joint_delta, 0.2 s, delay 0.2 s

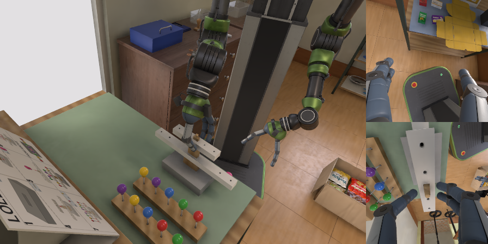R joints -7 2 109 -9 -72 -144, 543 -144 946, 6 24 -97, -92 40 4, 38, tips 0 -28 145, 12 27 146, -12 27 146. L joints 0 -30 85 65 -67 23, 255 83 705, 44 -33 -83, -38 -91 16, 126, tips 0 75 145, 12 -74 147, -12 -74 147. Torso joints 710. Base. Camera 1063 -89 1455, -74 -16 -65, -29 95 10

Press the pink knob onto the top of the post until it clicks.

R499502510499488499506t500497500i500503500m500502500 B500500500
